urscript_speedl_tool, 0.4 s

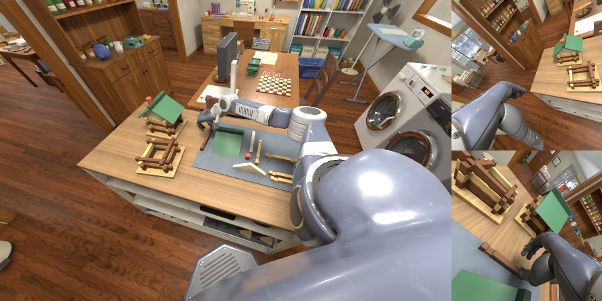R -101 558 593, -1 98 20, -96 -7 28, 23, tips 14 28 124, 24 66 126, 7 66 125, -10 40 66, -21 40 59. L -473 218 159, 0 100 0, 47 0 -88, 96, tips 15 12 123, 21 -106 124, 4 -106 125, -13 -107 122, -28 -104 102. Base. Head -28 51. Camera 646, 0 78 62, 100 0 0

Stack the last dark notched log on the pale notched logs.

speedl(in_tool([0.005, -0.007, 0.061, 0.00, 0.00, 0.00]), a=5) # right
rq_move(195) # right
set_thumb([0.000, 0.000, 0.000]) # right
set_index([0.000, 0.000, 0.000]) # right
set_middle([0.000, 0.000, 0.000]) # right
set_ring([0.000, 0.000, 0.000]) # right
set_little([0.000, 0.000, 0.000]) # right
speedl(in_tool([-0.001, 0.000, 0.000, 0.00, 0.00, 0.00]), a=5) # left
rq_move(0) # left
set_thumb([0.000, 0.000, 0.000]) # left
set_index([0.000, 0.000, 0.000]) # left
set_middle([0.000, 0.000, 0.000]) # left
set_ring([0.000, 0.000, 0.000]) # left
set_little([0.000, 0.000, 0.000]) # left
set_base([0.000, 0.000, 0.000])
set_head([0.00, 0.00])
